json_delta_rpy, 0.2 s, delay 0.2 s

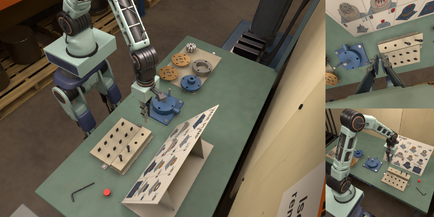R 478 -128 154, 1 0 -100, -2 -100 0, 10. Base. Camera 809 -616 924, -29 55 -78, 86 51 4

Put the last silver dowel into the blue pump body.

{"arm": {"position": {"x": -2.0, "y": 40.8, "z": 0.9}, "grip": 0.00}}
